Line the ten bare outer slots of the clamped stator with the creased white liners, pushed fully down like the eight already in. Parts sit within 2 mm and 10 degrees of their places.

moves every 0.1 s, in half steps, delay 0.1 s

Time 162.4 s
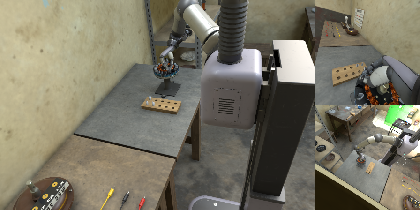C538 R493660522515584448405498470001t513529604i513547605m506537553r491536547e518580497

hold
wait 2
R500502498
hold
R500504500
Rt499506498i501494498
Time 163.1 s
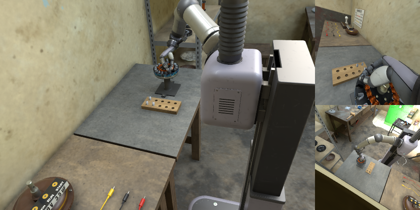C538 R493661522515584448405498470001t514529604i514547605m506537553r491536547e518580497

R500502500t499502499i500498499
R500498498t500499500i500501500
Rt500498500i500502500
R502494498t500497500i499503500
R503496494496500500500t500496500i499504500
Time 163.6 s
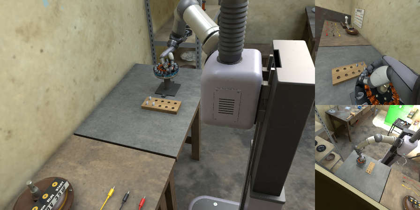C538 R493661522515584448405498470003t514527604i513548605m506537553r491536547e518580497

R505496491490502501500t500497500i499505500m500500501r500499501
R508496485482508504500t500499500m500498503r500499504
R512496483477512507500m500499506r500498505
R513494476471514507500t499501500i500501500m500500504r500498505
R515490472467514510500m500500503r500499504
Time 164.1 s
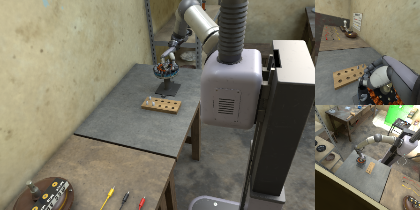C538 R494660520511580441404494474008t513524604i513553605m506536556r491535550e520582498

R515488470465516510500r500500503
R515486470463516512500m500500502r500500502
R513486472465516512500e536514516
R509490477471514511500m499500502e534514514
R506498483481510508500
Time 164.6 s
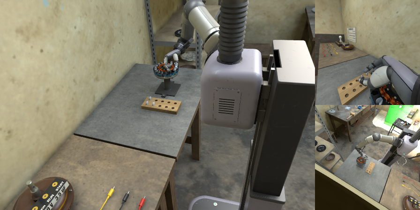C538 R497658514498563422403482487007t513525604i513554605m506536560r491534555e526584501

R503506492m500500502
R502514496
R502516498m500501501
R502518498
R502520498r500500501
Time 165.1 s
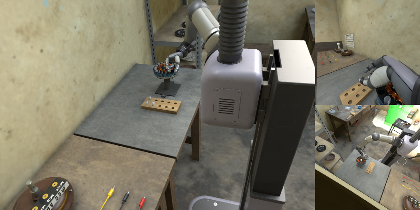C538 R497658512492556417403477493007t513525604i513554605m505536562r491534555e529587503

R502524498
R502526496
R502530496498500496500r501500502
R502532496
R500530496
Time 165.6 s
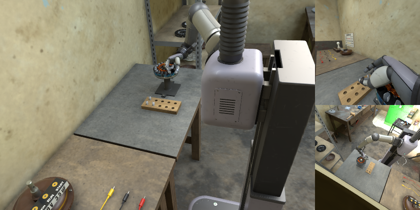C538 R498661512492557419403476493008t513525604i513554605m505537562r491534555e529589503

R502528496
R502524496
R502522496
hold
hold
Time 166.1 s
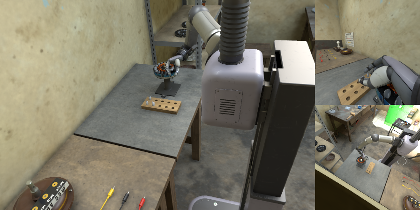C538 R497663512491558419403475492008t513525604i513554605m505537562r492534554e529591504

Rr501500503
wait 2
R502504498491504493500
R500486500493510493500r500499503
R489472507495534493500r500499503
R478460515499558492500e518428484
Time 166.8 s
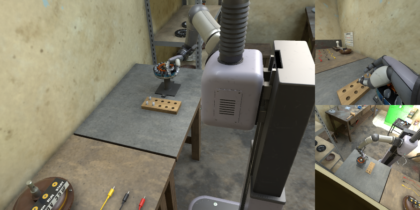C538 R498663513490558419403476494008t513525604i513554605m505537562r492534557e529590504

R468458518503582494500r500500499
R462464516505596491500r500500498
R458476517505602491500
R455484513505604489500
R454490505503606488500
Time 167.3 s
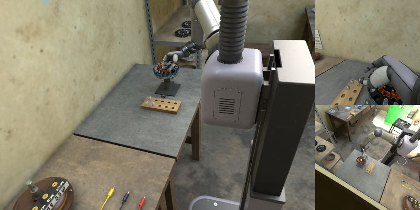C538 R489656517453560436413480545008t513525604i513554605m505537562r492533556e532573498

R453494495500604486500
R454498485498602486500
R458504481496598486500
R461512478495596489500
R463516476495596489500e399490447
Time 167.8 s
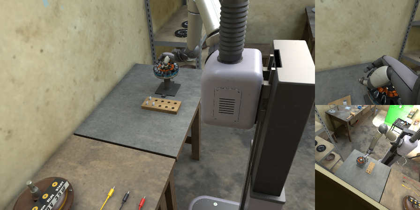C538 R478655518427566483465485592008t513525604i513554605m505537562r492533556e530560489

R465522474495598489500
R467526472493600489500
R470530467491602491500
R472534467489604493500
R474538465489606495500
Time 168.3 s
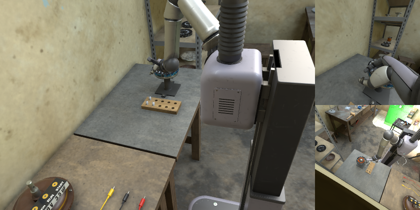C538 R471659515436572529531489595008t513525604i513554605m505537562r492533556e508560477

R476542465487606495500
R476544463486606498500
R478546464484606500500
R480550466484606502500
R482552468484606504500
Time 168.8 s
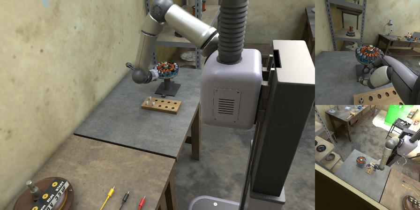C538 R466668510472576558587494549008t513525604i513554605m505537562r492533556e492572471

R483552472487602506500
R485552476489594505500
R488550481493582507500
R490546485495568507500
R495538489497552506500
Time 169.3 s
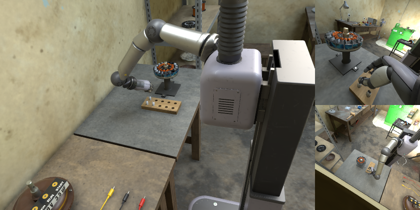C538 R464679505512582557598498482008t513525604i513554605m505537562r492533556e486593474

R497532492498532504500
R500522496498518502500
hold
hold
R500500498
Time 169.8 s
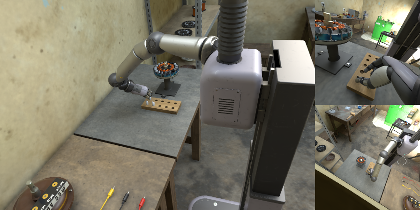C538 R463686503524583550591500458008t513525604i513554605m505537562r492533556e485604474

hold
hold
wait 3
R505512506502498500500
R506526515
R508532517
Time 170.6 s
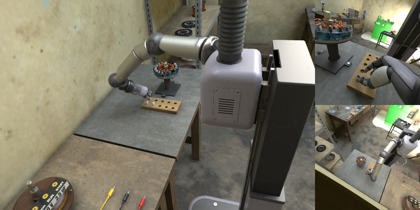C538 R463687504523583551591500458008t513525604i513554605m505537562r492533556e485605474

R506526515500498500500
R505518509
R505512506
hold
R502502500
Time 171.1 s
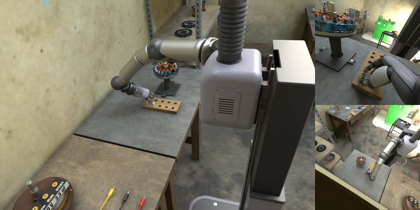C538 R464692507523583551591500459008t513525604i513554605m505537562r492533556e485610474

hold
Rt500504500i500496500
Rt500505500i500495500
Ri500495500
Rt500504500i501495500
hold
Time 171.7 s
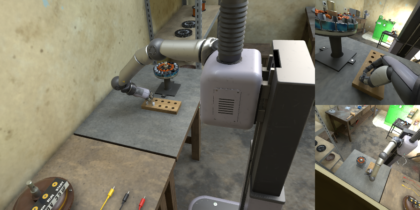C538 R464692507523583551591500459002t513529604i513550606m505537562r492533556e485611474

Rt501504499i501496499r500501499
Rt501507497i501493497m500500497r500500498
Ri501493497r500500497
Rt500509497i501491497
Rm500500497r500500497
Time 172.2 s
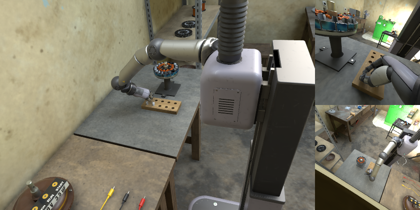C538 R464692507523583551591500459000t513530604i514548605m505537560r492533554e485611474

hold
Rt501509498m500500497r500500498
Rr500500498
Ri501491497m500500498r500500498
Rm500500498r500500498
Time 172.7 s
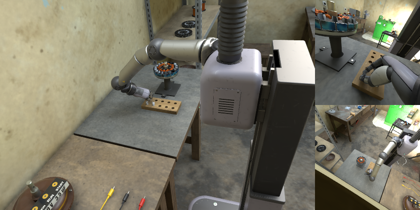C538 R464692507523583551591500459000t512530604i513548606m505537556r492534551e485611474

R500490498
R500474498m500500498r499501499
R500446504
R500416514
R499390530m500501499r500501499
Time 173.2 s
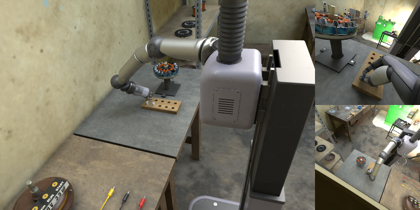C538 R464689507523583551591500459000t513530605i513548606m505537554r491534548e485608475

R499372546
R503368564
R511372581
R527388596500500498500
R545408608
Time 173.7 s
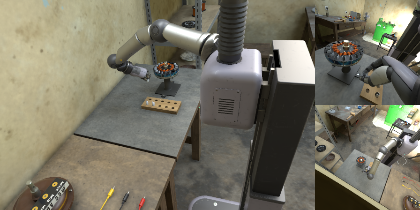C538 R464665518523583551591500459000t513530605i513548606m505538553r491535547e491593480

R567434613
R585462611500500498500
R599486595e555480544
R603504575
R596516551
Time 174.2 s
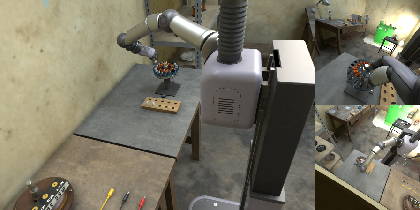C538 R478652540524583550591499459000t513530605i513548606m505538553r491535547e501588489

R582524531
R562526517
R539524508
R522518501
R510510499
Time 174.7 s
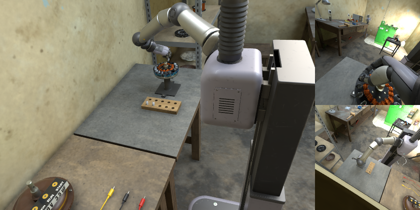C538 R493657548524583550591498459000t513530605i513548606m505538553r491535547e510584495

R504504498
hold
hold
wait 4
R498500498
R498504498
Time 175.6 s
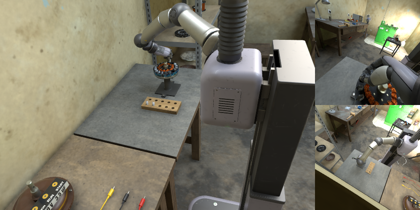C538 R495658548524583550591498459000t513530605i513548606m505538553r491535547e510585495

R498506498
R500508496
R500506496
R500504498t502509497r500501499
R500502498
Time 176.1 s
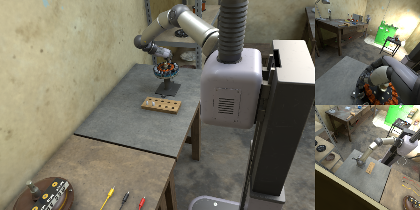C538 R494660548524583550591498459000t513530605i513548606m505538553r491535547e510586495

R502502498
R502502498
hold
hold
R500498498
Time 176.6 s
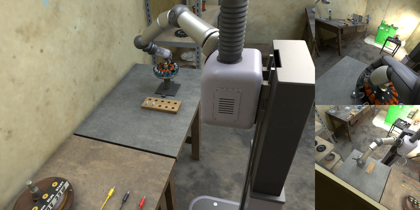C538 R494660548524583550591498459000t514530604i513548606m505538553r491536546e510586495

R500496498
R500492498
R500488498
R502486498
R502486498
hold
